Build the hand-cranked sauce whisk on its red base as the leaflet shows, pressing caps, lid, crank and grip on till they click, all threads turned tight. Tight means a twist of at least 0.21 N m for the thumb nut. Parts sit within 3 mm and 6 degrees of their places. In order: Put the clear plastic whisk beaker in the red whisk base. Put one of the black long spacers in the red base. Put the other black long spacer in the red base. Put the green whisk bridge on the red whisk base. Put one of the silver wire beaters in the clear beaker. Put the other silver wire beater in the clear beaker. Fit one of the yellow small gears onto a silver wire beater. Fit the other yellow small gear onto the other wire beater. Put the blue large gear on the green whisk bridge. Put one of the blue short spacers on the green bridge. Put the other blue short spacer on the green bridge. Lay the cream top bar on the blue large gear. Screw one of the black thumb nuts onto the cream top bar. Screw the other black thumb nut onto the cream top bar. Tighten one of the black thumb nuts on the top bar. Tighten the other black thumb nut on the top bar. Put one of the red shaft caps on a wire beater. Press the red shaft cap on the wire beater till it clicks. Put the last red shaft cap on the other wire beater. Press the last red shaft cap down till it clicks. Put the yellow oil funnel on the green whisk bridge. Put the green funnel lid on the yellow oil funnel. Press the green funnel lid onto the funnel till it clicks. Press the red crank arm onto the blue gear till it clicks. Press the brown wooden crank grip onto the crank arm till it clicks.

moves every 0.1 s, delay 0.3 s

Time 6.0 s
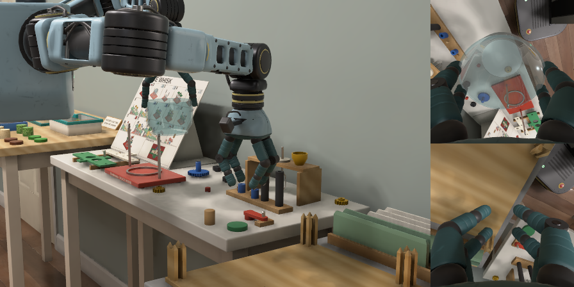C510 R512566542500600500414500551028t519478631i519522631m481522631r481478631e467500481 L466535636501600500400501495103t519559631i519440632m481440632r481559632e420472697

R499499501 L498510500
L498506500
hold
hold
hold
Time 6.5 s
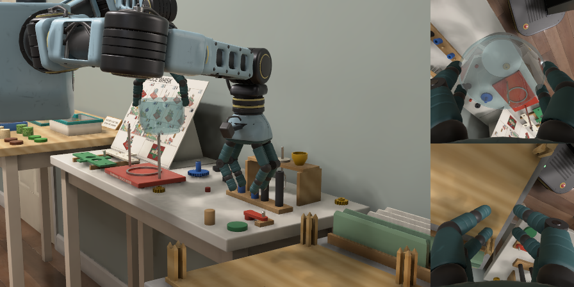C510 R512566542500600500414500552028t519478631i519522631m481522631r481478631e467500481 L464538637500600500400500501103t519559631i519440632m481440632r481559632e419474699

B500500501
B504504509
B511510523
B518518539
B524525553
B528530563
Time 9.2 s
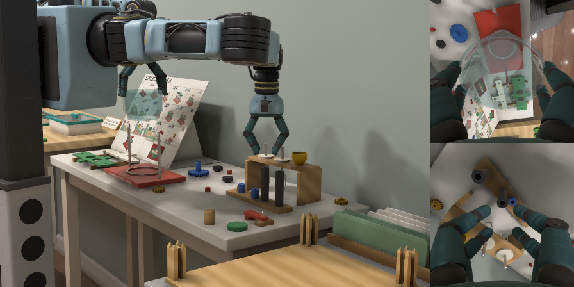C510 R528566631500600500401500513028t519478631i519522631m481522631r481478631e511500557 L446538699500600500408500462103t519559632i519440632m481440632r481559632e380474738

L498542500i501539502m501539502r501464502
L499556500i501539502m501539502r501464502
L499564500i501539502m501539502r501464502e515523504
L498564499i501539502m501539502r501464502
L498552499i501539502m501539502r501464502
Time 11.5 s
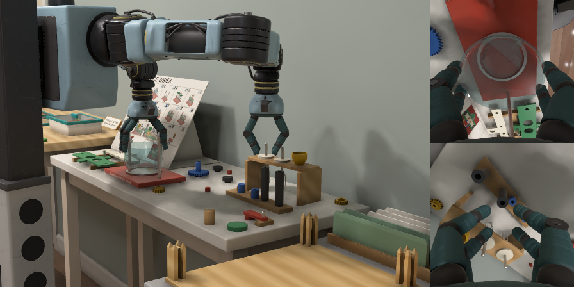C510 R528566631500600500401500513028t519478631i519522631m481522631r481478631e511500557 L445577699500600500408500462103t519560631i519440632m481440632r481559632e389490740

R499500500 Lt499477503i501537502m501537502r501467502
R499508502 Lt499480503i502533503m502533503r502472503
R499519504 Lt499482503i502530503m502530503r502475503
R499529504 Lt499483503i502527504m502527504r502477503
R498534503 Lt499484503i502526504m502526504r502478503
R498531501 Lt499485503i502525504m502525504r502480503
R499525501t500503500i500496500m500496500r500504500 Lt499486503i502524504m502524504r502481503
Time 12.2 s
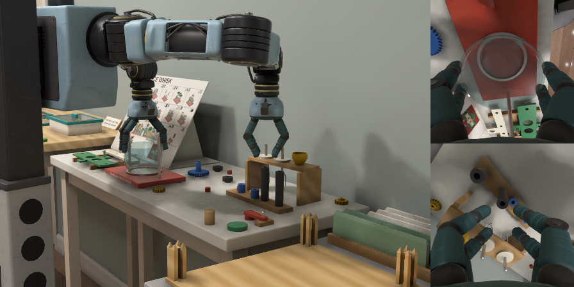C510 R528571632500600500401500513028t519478631i519522631m481522631r481478631e512501559 L445577699500600500408500461103t519560631i519440632m481440632r481559632e389490740

R499515500t500505500i500494500m500494500r500506500 Li502523504m502523504r502481503
Li502523504m502523504r502481503
Rt500505500i500495500m500495500r500505500 Li502523504m502523504r502482503
Rt500501500i500497499m500497499r500503499 Li501522503m501522503r501482502
Rt500505498i500490497m500491497r500509497 Lt499486502i501522503m501522503r501482502
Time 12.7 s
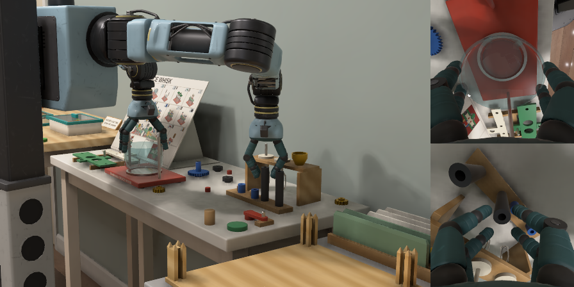C510 R528582632500600500401500513021t519481631i519519631m481519631r481481631e513503561 L445577699500600500408500462104t518560631i519440632m481439632r481559632e389490740

Rt500509496i500484493m500485494r500515494 Li501522503m501522503r501482503
Rt500508497i500487495m500489496r500511496 Li501522503m501522503r501482503
R499498500t500508497i500487495m500492497r500508497 Lt499488503i501518503m501518503r501485503
R499491500m500496498r500504498 L498500500500500500500t500495502i500507502m500507502r500494502
R498481500 L498498500t500501500i500499500m500499500r500501500
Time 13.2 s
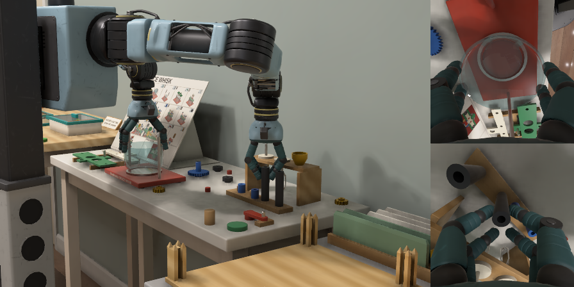C510 R528582632500600500401500513014t519484630i519515631m481507628r481493628e513503561 L445578699500600500408500462104t518560631i519440632m481440632r481560631e389490740

R497471501500499500500 L498494500t500502500i500497500m500497500r500502500
R494463503500497500500 L499489500t500504500i500497500m500496500r500504500
R485465508500483500500t500509497i500486494m500494497r500506497 L498478501
R474471514500466500500t500511497i500484494m500493497r500508497 L497468504500499500500t500499501i500502500m500503500r500498500
R464477520499453500500t500511496i500483493m500492496r500508496 L493467517500492500500t500487500i500511500m500512500r500488500
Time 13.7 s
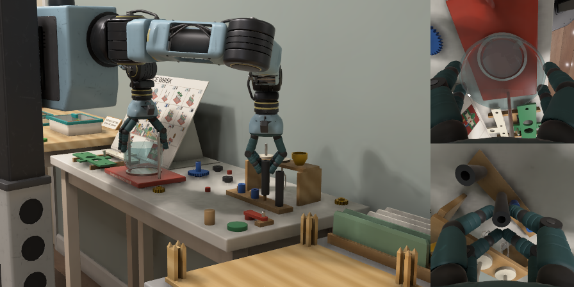C510 R528575632500600500401500512014t519484630i519515631m481506628r481494628e512502559 L445577699500600500408500461109t518563631i519437631m481437631r481562631e388489740

R458480523499448500500 L488473532500484500500t500488500
R456481524500446500500e510490524 L482478549500475500500t500490499i500510499m500510499r500489499e454493506
R456482524500446500500t500510496i500483493m500493497r500507497 L478480561500470500500t500489499i500510499m500510499r500489499e449496504
R457481524500445500500 L476482568500467500500t500488500i500510500m500511500r500489500e447500502
R456482523500446501500 L474485571500466500500t500498500i500502500m500502500r500497500e452504499
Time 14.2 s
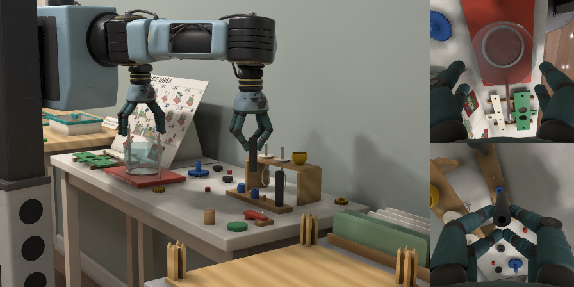C510 R517564639500600500407500464014t519485630i519515631m481506628r481494628e514500563 L444565704500600500411500454094t518555632i519444632m481444632r481555632e381485741

R457482523500446501500 L474488572501465500500t500494500i500509500m500510500r500490500
R457482523500446501500 L474491572501466501500t500497500i500504500m500505500r500497500
R457481523500446501500 L477493565501469501500i500504500r500497500
R457482523500446501500 L480496555501474501500t500496500i500505500m500505500r500495500
R457482523500446501500t500509497i500484494r500506497e500488546 L486503537501482500500t500499500i500501500m500500499r500501500
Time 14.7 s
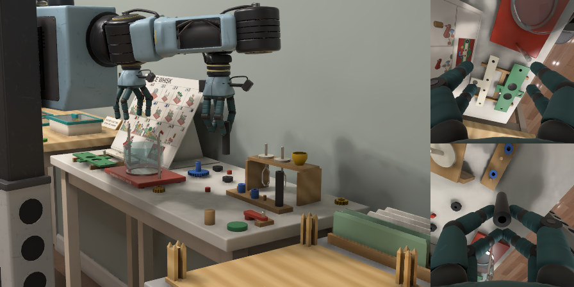C510 R496555650500600500473500404013t519485630i519515631m481506628r481494628e519494580 L432557737501600499448500414071t518543631i519456631m481457631r481542631e355487741

R457482523501445501500e497487546 L492510521501490500500m500499500r500501500
R457482523501445501500m500494497 L496511508t500501500m500498500
R458482523501446501500 Lt500501500
R458482523500447501500
R459482522500448501500t500508497i500486494m500495498r500505498
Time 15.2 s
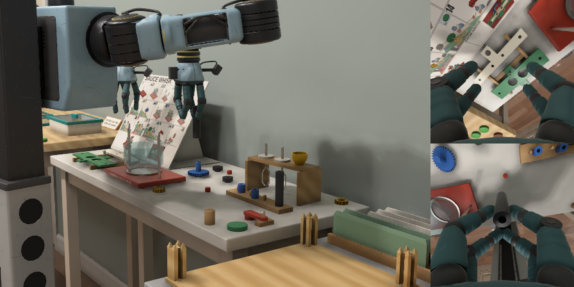C510 R476547661501600499555499416014t519485630i519515631m481506628r481494628e519489600 L425558756501600499477499403064t518540631i519459631m481460631r481540631e351489741

R466489518501457501500r500504498
R476498512501470501500m500496498
R487508505501484500500
R495514501501493500500t500506498i500489496m500498499r500502499 L501499498
R499512499t500504499i500493497m500501500r500498500
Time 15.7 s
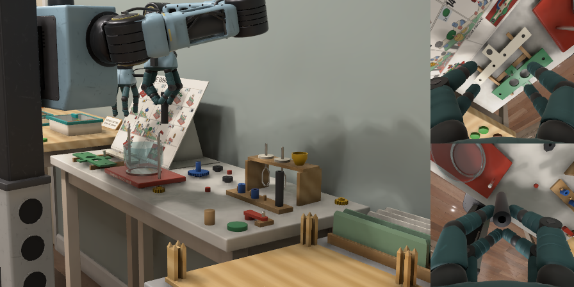C510 R459541671500600499597499478014t519485630i519515631m481506628r481494628e513487618 L425559757501600500477500403065t518541631i519459631m481459631r481541631e351489741

Rt500503499i500494498m500502501r500497501
Ri500493498r500499501
R500500499t500504498i500492497m500500501
Rm500499500r500501500
hold
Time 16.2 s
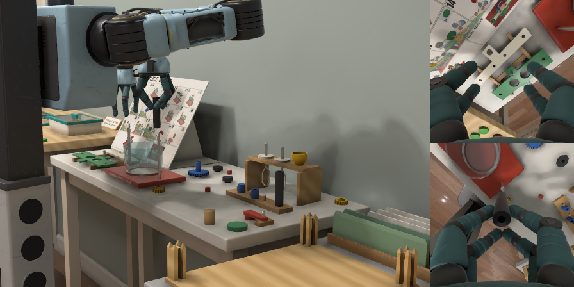C510 R457545672500600500599500487015t519484631i519515631m481508628r481492628e513489620 L425559756501600500477500403065t518541631i519459631m481459631r481541631e351489741

Rt500505499
R501500498
R501500497 L501499497
R501500497
hold
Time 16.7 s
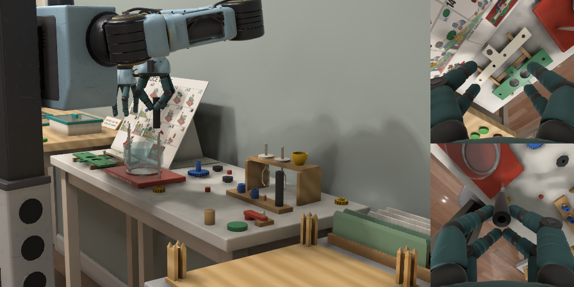C510 R457545672500600500599500487015t519484630i519515631m481508629r481492629e513489620 L425559756501600500477500403065t518541631i519459631m481459631r481541631e351489741

hold
hold
R501501503500500501500t500504499i501494498m500501500r500499500
R502503507
R502505507i501494498
R501507503i501494498
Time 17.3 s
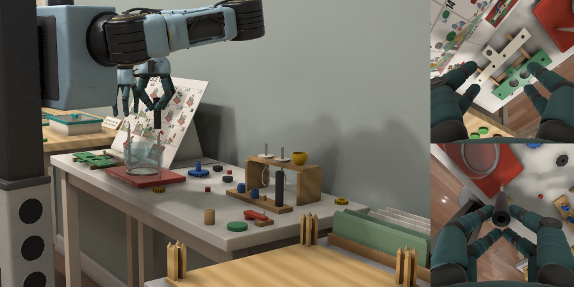C510 R457545672500600500599500487015t519484631i519515631m481508629r481492629e513489619 L426559756501600500477500403065t518541631i519459631m481459631r481541631e351489741

R500508500501500500500
R500509499
R500509498i501493498m500499500r500501500
R500509498
R500509498
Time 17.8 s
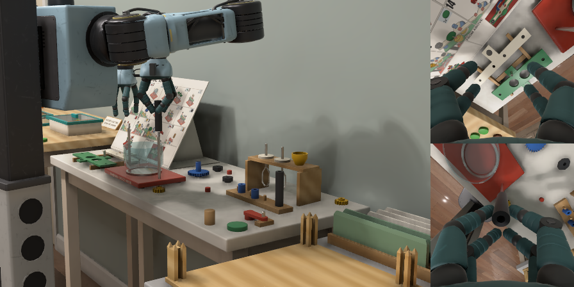C510 R458548674499600500599501487015t519484631i519515631m481508629r481491629e513491620 L425559756501600500477500403065t518541631i519459631m481459631r481541631e351489741

R500509499
hold
Ri501494498m500501500r500499500
Ri501494498
Ri501495498m500502500
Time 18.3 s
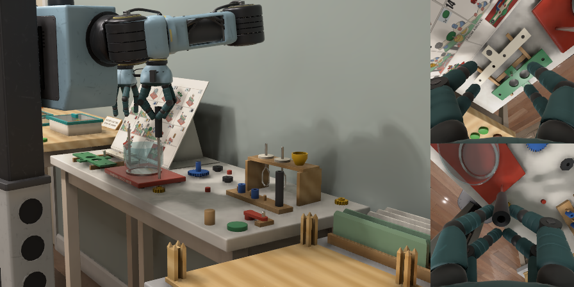C510 R458552674499600501599501487015t519484631i519515631m481508629r481492629e513493621 L425559756501600500477500403065t518541631i519459631m481459631r481541631e351489741

Ri501494498
R500502498i501494498m500501500
R500511498i501493498m500499500r500501500e500501500
R500522498i501492497
R500533499t500505498i501492497
R500539499i501492497m500498499r500501499
R500542498t500506498i501491497m500497499r500502499
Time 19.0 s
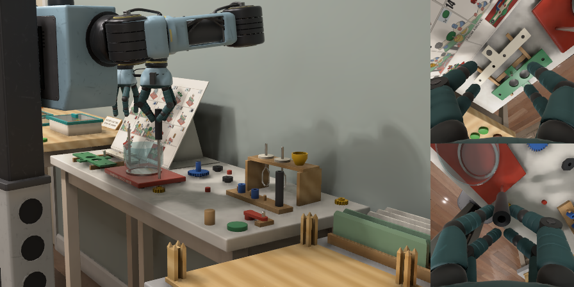C510 R458555674499600501599501487015t519484631i519515631m481509629r481491629e513494621 L425559756501600500477500403065t518541631i519459631m481459631r481541631e351489741

R500541498t500507498i501489496m500496498r500504498
R500537498t500508497i501486495m500494498r500506498
R500532498t500509497i501485494m500493497r500507497
R500524498t499510496i501484493
R500517498t499509497i501486494m500494497
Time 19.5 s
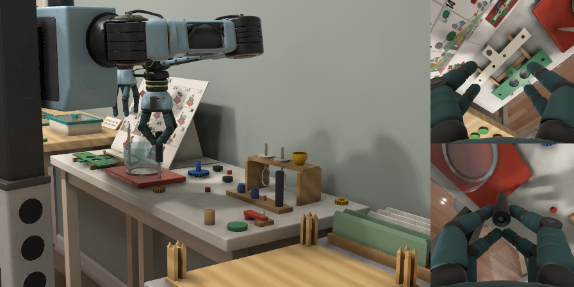C510 R458572674499600500599501487014t519484631i519515631m481507628r481493628e512502623 L425559756501600500477500403065t518541631i519459631m481459631r481541631e351489741

Ri501487495m500495498r500505498
R500503498t500507498i501490496m500498499r500502499
Rt500505499i501491497m500499500r500501500
Rt500506498i501490496m500498499r500502499
Rt500507498i501489496
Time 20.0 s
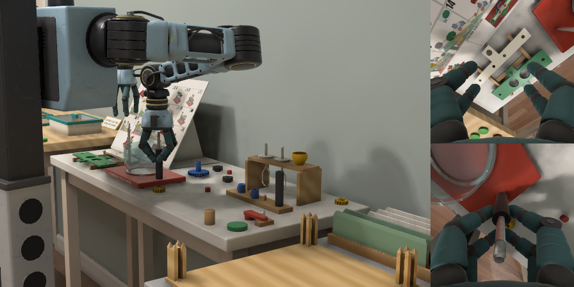C510 R458581674499600501599501487014t518484631i519514631m481506628r481494628e512506623 L425559756501600500477500403065t518541631i519459631m481459631r481541631e351489741

Rt500506498i501492497
R500499499t500502499i500497499m500499499r500501499
R500497499t500499500i500501500m500501500r500499500
R500493499t500496500i500503500m500504500r500496500
R500486498t500495500i500505500m500505501r500495501
R500470498t500493500i500507500m500511502r500489502
R500455499t500497500i500505500m500511502r500489502
R501447498m500510502r500490502
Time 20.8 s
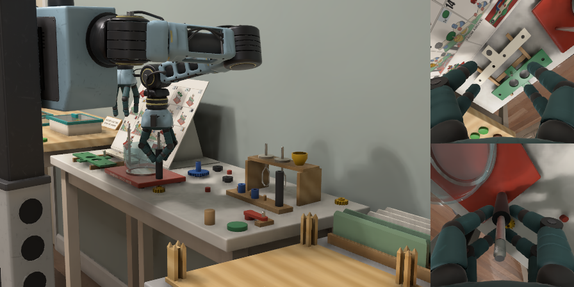C510 R458580674499600501599501487019t518481631i519517631m481509628r481491628e512505623 L426559756501600500477500403065t518541631i519459631m481459631r481541631e351489741

R502448496
R510463491499503501500
R519480483498507503500
R533496472496512504500m500501500r500499500
R544505462495515505500m500501500e516503442
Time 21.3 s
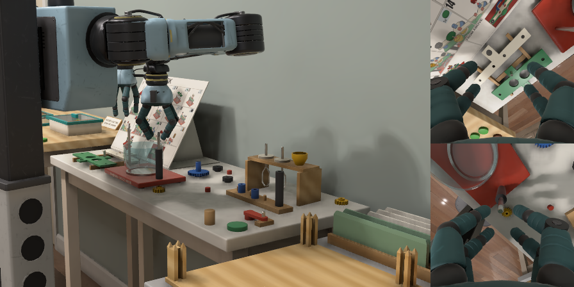C510 R458560674499600501599501487029t518477631i519522631m481521631r481479631e514496619 L425559756501600500477500403065t518541631i519459631m481459631r481541631e351489741

R553509456494518505500r500499500
R557508452494519506500
R558508450493519505500
R558507450493519505500
R559507451492520504500
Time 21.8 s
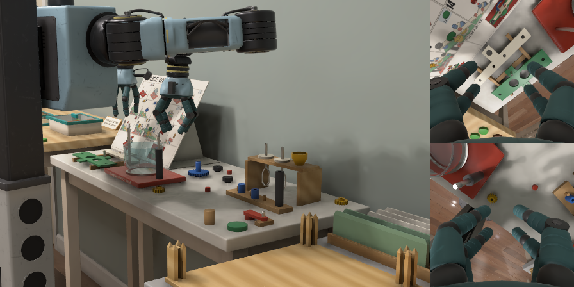C510 R476560660492600496594506467029t518477631i519522631m481522631r481478631e520497593 L426559756501600500477500403065t518541631i519459631m481459631r481541631e351489741

R559507451492520504500
R559507450491519504500
R559507450491519503500
R559507450490519503500
R557507452490519503500
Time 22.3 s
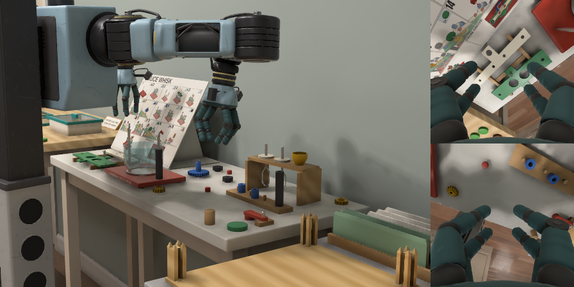C510 R502563639482598490579509439029t518477631i519522631m481522631r481477631e515500566 L426559756501600500477500403065t518541631i519459631m481459631r481541631e351489741

R551506457491516502500
R542506464492513501500
R528510476494509500500
R515514486e503500503
R506512494e503499504
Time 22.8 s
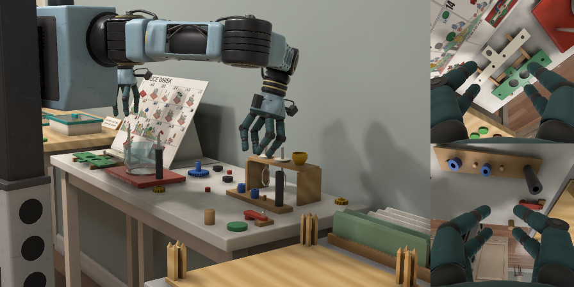C510 R525565620473595484561504421029t518477631i519522631m481522631r481477631e511501558 L426559756501600500477500403065t518541631i519459631m481459631r481541631e351489741

hold
R499501500500500500500
R499500500
R499500500
R499502500
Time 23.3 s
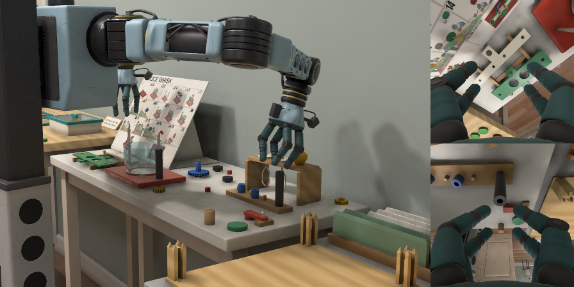C510 R532570613471594482554500416029t518477631i519522631m481522631r481477631e511502558 L426559756501600500477500403065t518541631i519459631m481459631r481541631e351489741

R498512501
R496523501500500499500 L499500499500499500500
R497528501
R498525500t500504500i500495500m500495500r500505500
R499516499 L499499500
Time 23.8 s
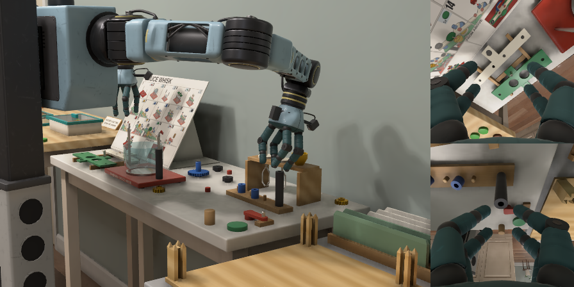C510 R532574614471594482554500416029t518477631i519522631m481522631r481477631e512502559 L426559756501600500477500403065t518541631i519459631m481459631r481541631e351489741

Rt500504500i500495500
Rt500504500i500495500m500495500r500505500
Rt500504500
R499499500i500495499m500496499r500504499
Rt500506497i500489495m500490496r500510496
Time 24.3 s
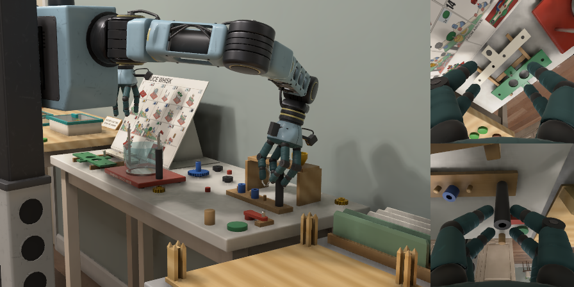C510 R532581614471594482554500416019t518482631i519517631m481517631r481483631e513504560 L426559756501600500478500403065t518541631i519459631m481459631r481541631e351489741

Rt500510495i500482492m500485493r500515493
R499498500m500486494r500514494
R499490499t500511496i500483493
R499479500t500507498i500488496m500498499r500502499
R497469501t500504499i500493498m500502501r500498501
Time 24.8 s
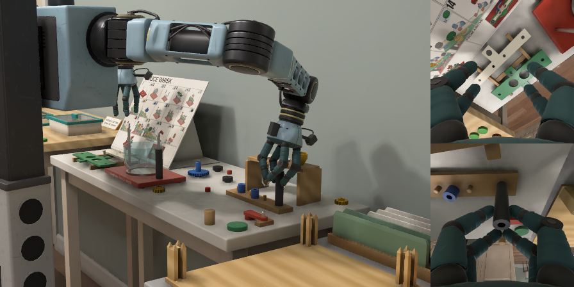C510 R532581614471594482554500416014t518484630i519515630m481506627r481494627e513504560 L426559756501600500478500402065t518541631i519459631m481459631r481541631e351489741

R494464505
R484469515500504500500t500505499i500491497m500499500r500501500
R474477527499508500500t500507498i500488496m500497499r500503499
R461483540499512501500t500508498i500487495m500495498r500505498
R452484549500514501500t500509497i500485494m500494498r500506498e512495523
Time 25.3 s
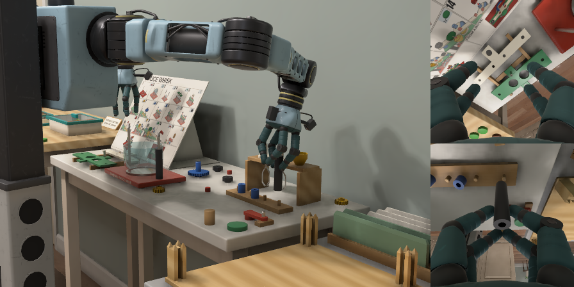C510 R530569616472594482553500415015t518484630i519515631m481508628r481492628e512502558 L426559756501600500478500402065t518541631i519459631m481459631r481541631e351489741

R446484554500515501500t500510496i500484493m500493497r500507497e513493529 Le501499500
R444484556501516500500t500511496i500483493m500492497r500508497e513492534
R444484556500516500500i500482493m500492496r500508496
R445484556501516501500t500511496
R445484556501516501500
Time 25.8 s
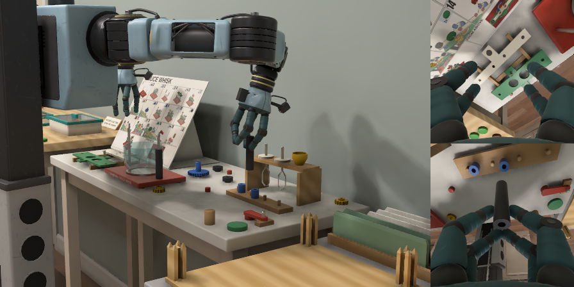C510 R509562637469594487535499406013t518485630i519515631m481506628r481494628e516499568 L426559756501600500478500402065t518541631i519459631m481459631r481541631e351489741

R444484556501516501500
R444484556501516501500e503491557
R444484556501516501500e499489558
R444484556501516501500e494488560
R444484556501517501500
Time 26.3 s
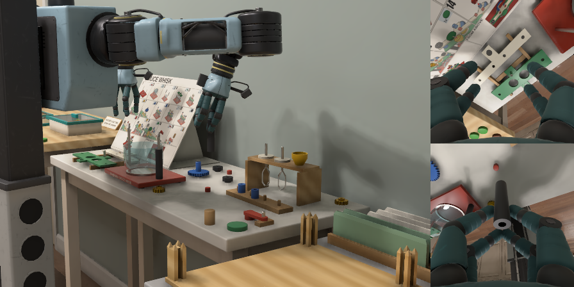C510 R485554662467594495511499401013t518485630i519514631m481506628r481494628e520497590 L426559756501600500478500402065t518541631i519459631m481459631r481541631e351489741

R445484556501517501500
R445484556501516500500
R445484556502516500500
R444484556502516500500
R444484556502516501500
